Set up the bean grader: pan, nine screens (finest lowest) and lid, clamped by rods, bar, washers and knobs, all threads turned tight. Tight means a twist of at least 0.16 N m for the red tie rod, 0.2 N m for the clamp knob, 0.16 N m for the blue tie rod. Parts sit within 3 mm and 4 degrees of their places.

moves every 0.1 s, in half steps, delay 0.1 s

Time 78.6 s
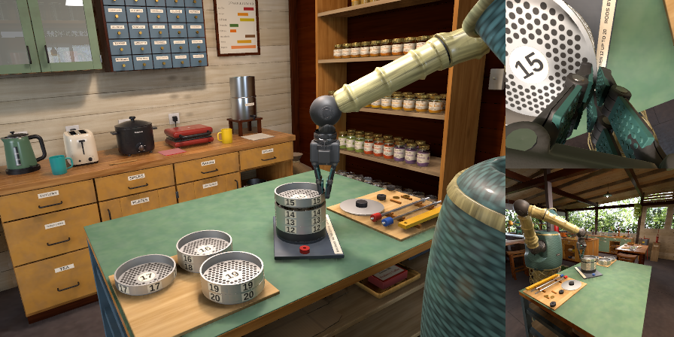C516 R545590508499600500597501477006e656487490

hold
R500504500
R500506500
R499508498
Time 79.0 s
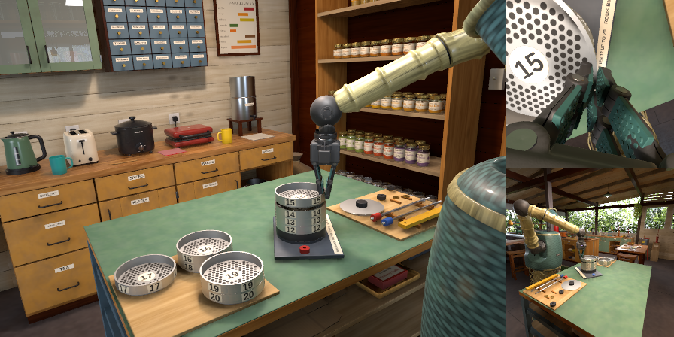C516 R545591508499600500597501477006e656487490

R497508499
R500506500
R500506500
R499508498
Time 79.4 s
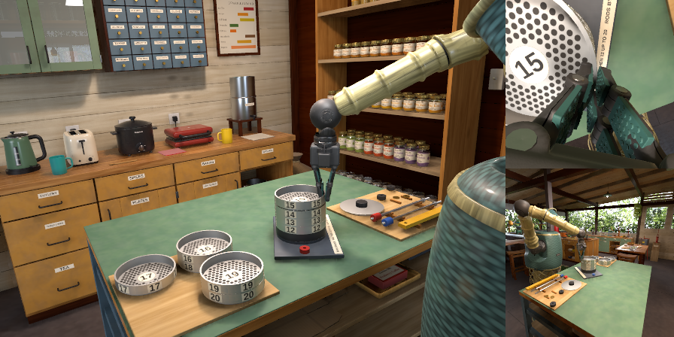C516 R545593508499600500597501477006e655487491

R499506498
R499498498
R500498500
hold
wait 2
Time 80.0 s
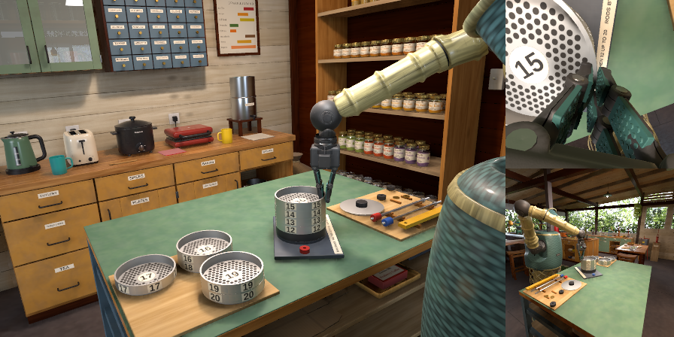C516 R545593508499600500597501477006e655487491

hold
R499500498500500500518
hold
hold
hold
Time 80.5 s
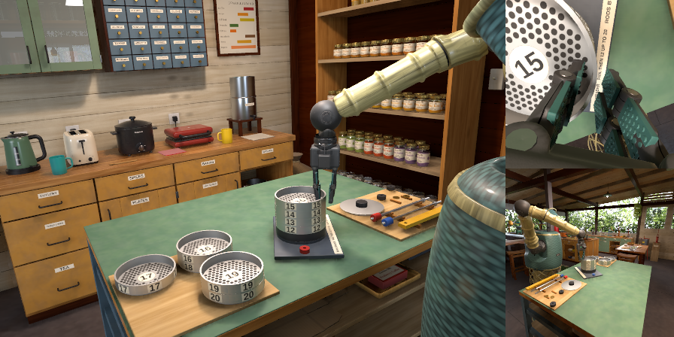C516 R545594508499600500597501477024e654487491

R500498500
R500484500
R497464499
R487446494
R475440488e488484485
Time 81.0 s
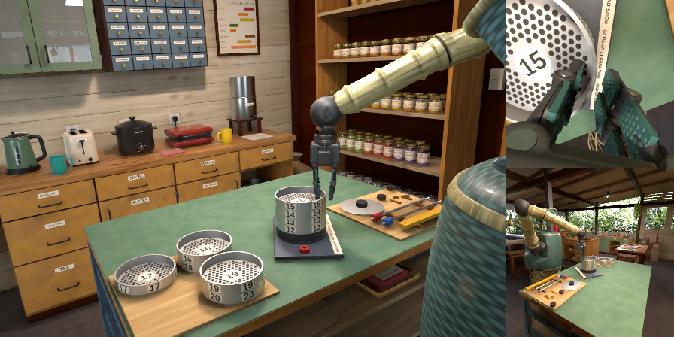C516 R545590508498600500597502477024e655486489

R448452478e462484488
R425470467499500498500e430484488
R410490461e412488490
R408504460e406494492
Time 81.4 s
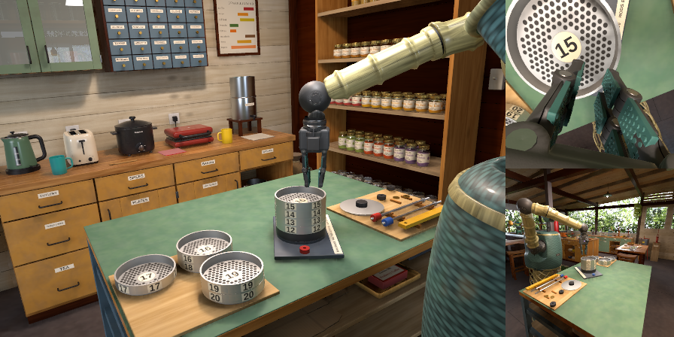C516 R535579503499600500597501477024e647482486

R410518461500502500500e407500494
R413528462e410508495
R415536462e410512495
R414538460e409514493
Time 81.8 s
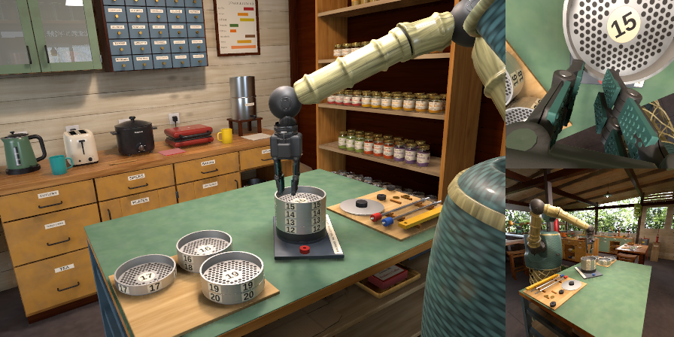C516 R515582495500600500597500476024e626482485

R414536460e410518491
R413536462e411522488
R413536462e411524486
R415538462e413526486
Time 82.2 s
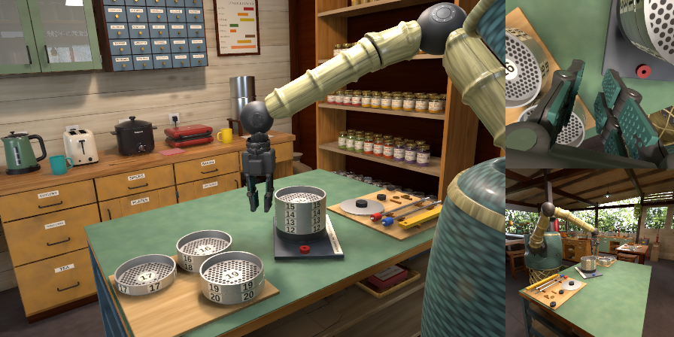C516 R496590487500600500597500476024e606486482

R422540464e419528486
R429542467e427530485
R452542478e446526491
R478538491e470520500
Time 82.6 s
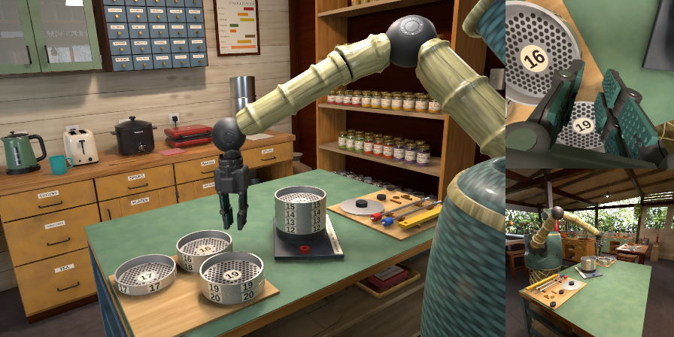C516 R479599479500600500597500476024e588492479

R495526498
hold
R500500500
hold
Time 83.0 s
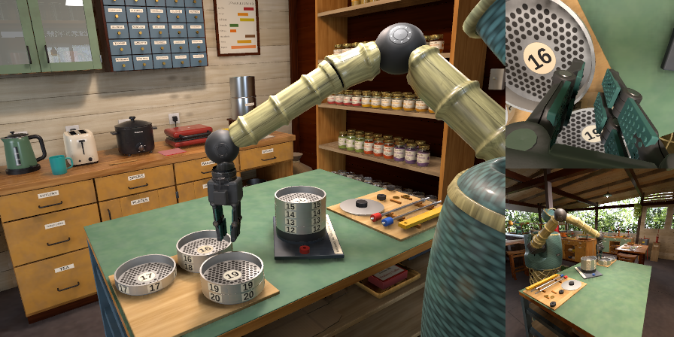C516 R476605478500600500597500476024e584495479

R500500500
R500514500
R500532500
R500540500
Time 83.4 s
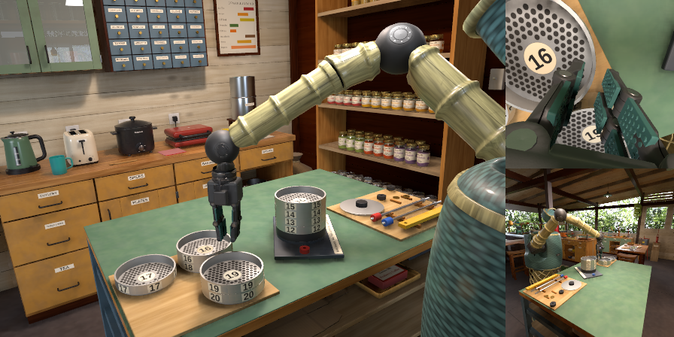C516 R476606478500600500597500476024e583495479

R500540500
R500526500
hold
hold
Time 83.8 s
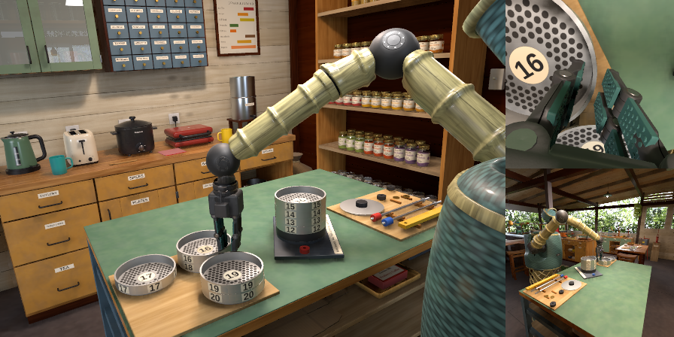C516 R475614478500600500597500476024e580498480

R501498497500498500476
Re502504506
R500500500
hold
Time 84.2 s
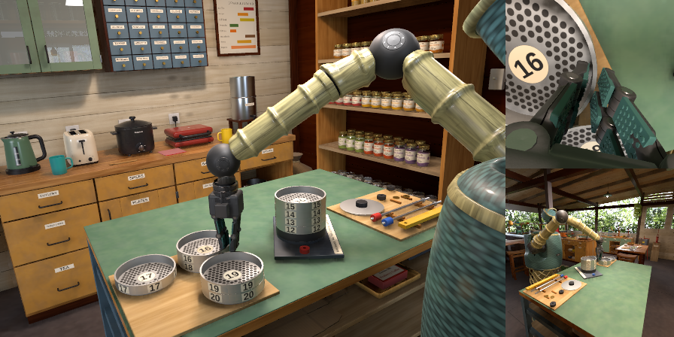C516 R476613478500600500597500477006e581498480

hold
hold
R501476502
R508452504
R529432511e547468501
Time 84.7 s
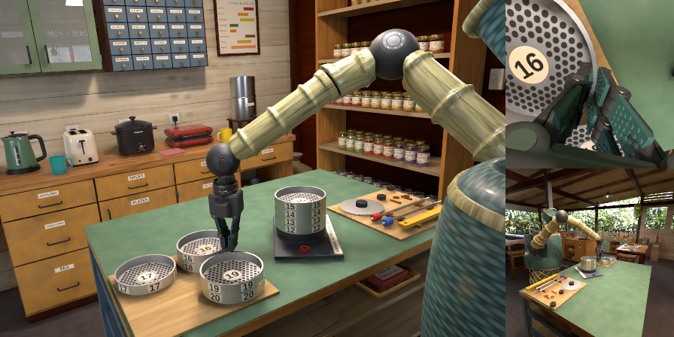C516 R476612478500600500597500477006e581497480

R552424522e571462509
R571426533e585460513
R583434537e593462512
R587440538e598466513
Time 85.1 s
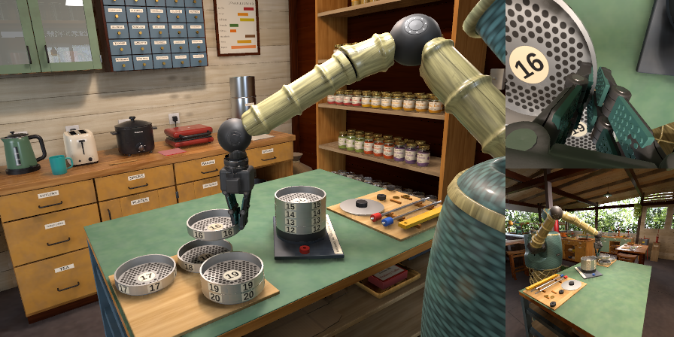C516 R486597482500600500597500477006e595489481

R588444540e599472510
R591450543e601478510
R595458541500502500500e603482511
R599466542e605486510
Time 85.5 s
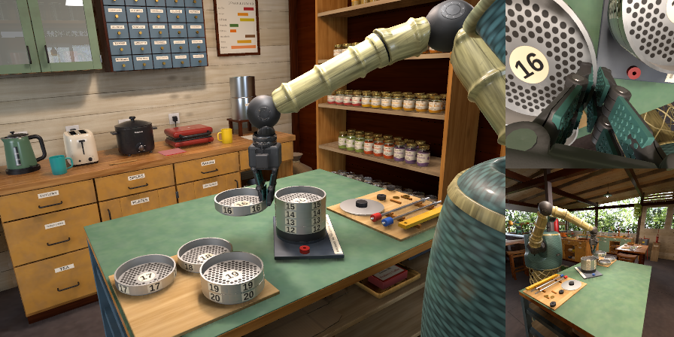C516 R505585491499600500597501477006e617483483

R600472544e604492508
R600482546e604500508
R600488544502500499500e602504507
R594500539e594510508
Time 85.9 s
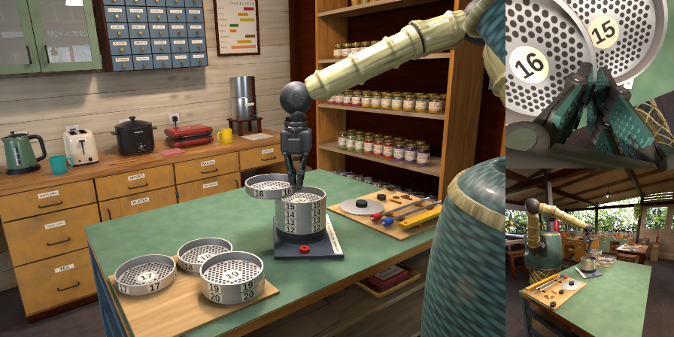C516 R527579500499600500597501476006e640482485

R582508535
R555524525500500500500
R525532512
R508524504
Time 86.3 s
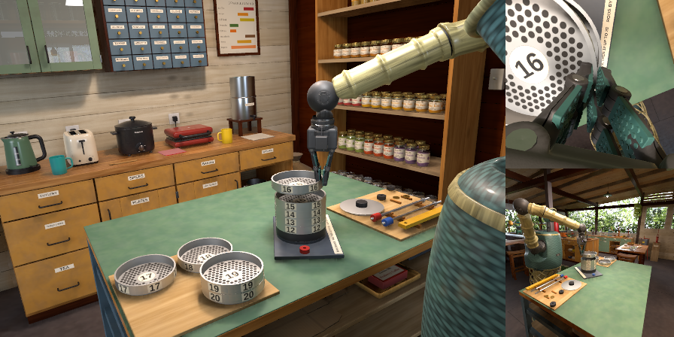C516 R544581507498600500597502476006e656484487

hold
hold
R499498498501500502500
hold
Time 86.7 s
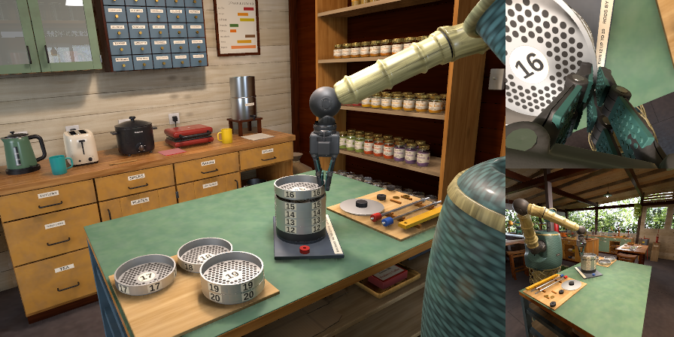C516 R545584508499600500597501476006e656484488

hold
R500500500
R500504500
R500508500
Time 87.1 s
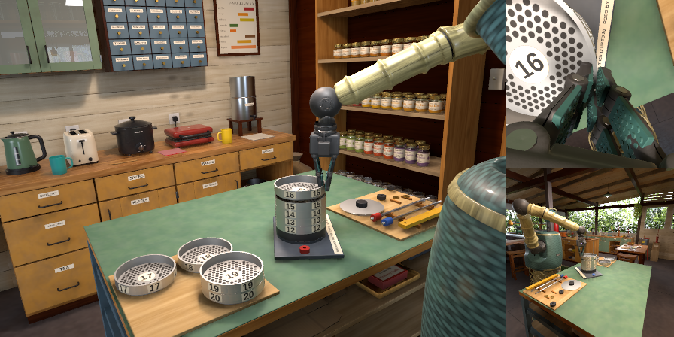C516 R545585508499600500597501476006e656485488

R499508498
R499508498
R500506500
R500506500e503508508
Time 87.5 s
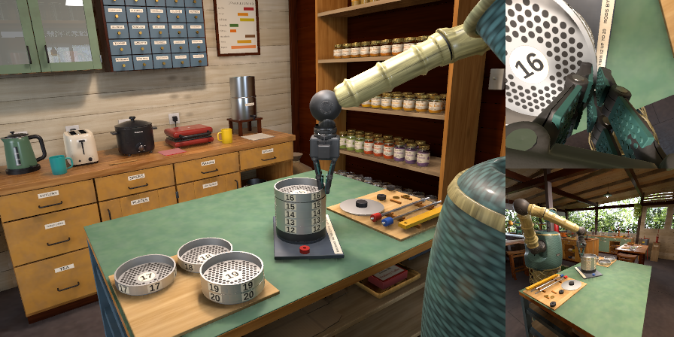C516 R545587508499600500597501476006e656485488

R500506500
R500504500
R500498500
hold
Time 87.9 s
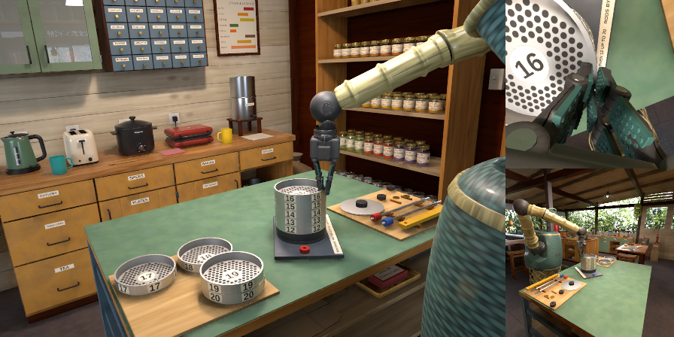C516 R545587508499600500597502476006e656486489

hold
R499498498
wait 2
R500500500500500500518
hold
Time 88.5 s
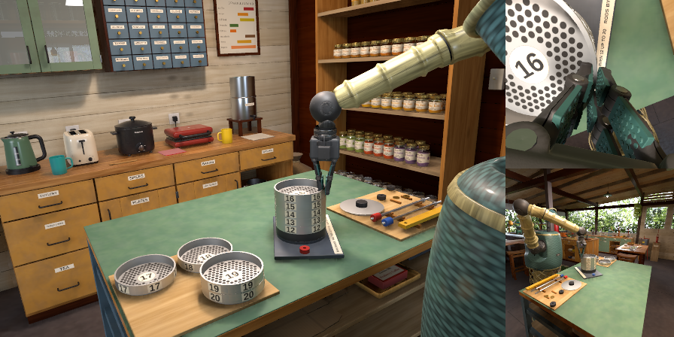C516 R545587508499600500597501476006e656486489

hold
hold
R499488498
R499466498
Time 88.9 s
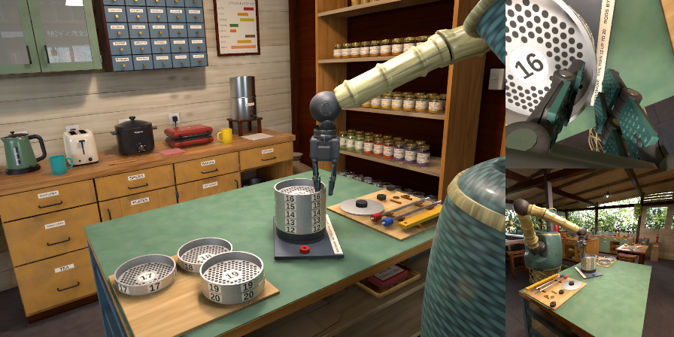C516 R545587508499600500597501476024e656486489

R490450495
R475446488
R451460475e463486490
R426480462e432488494
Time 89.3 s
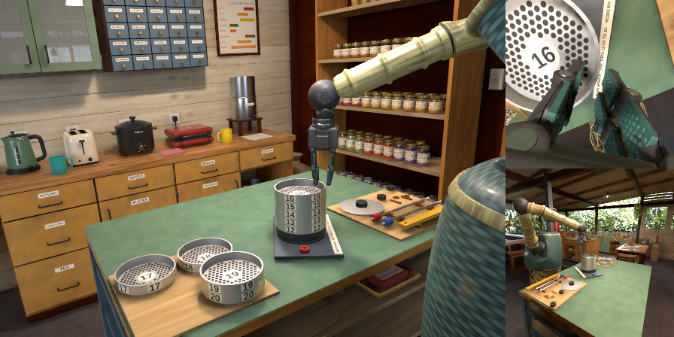C516 R543578507498600500597502476024e655482485

R411500457499500498500e411490493
R403510453e404492491
R405514452e404498491
R407520452e405502488
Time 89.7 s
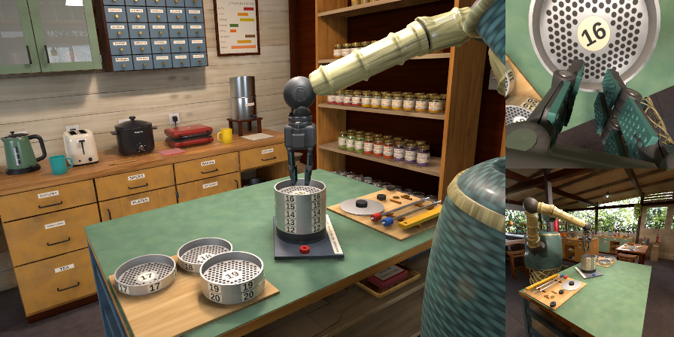C516 R524576498500600500597500476024e637480484

R407524452e405506488
R406528454e405512488
R408532454e406516486
R410534453e406518484
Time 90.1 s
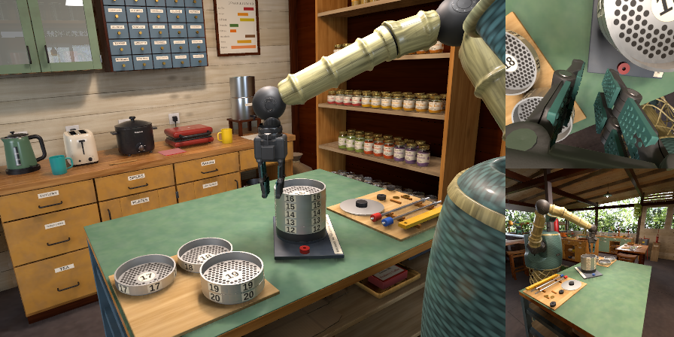C516 R504581488500600500597500476024e616481481

R410534455e407522483
R408534455e409526481
R408534455e408530479
R410532455500500500500e411532476
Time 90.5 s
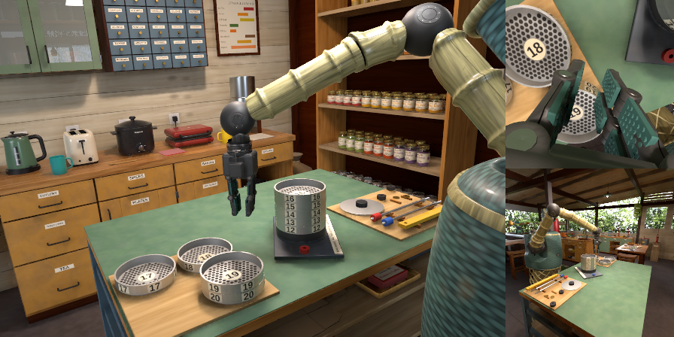C516 R484589478500600500597500476024e595486477

R410534455e411536474
R408534454e414538471
R408534454e415542468
R410534455e419544467
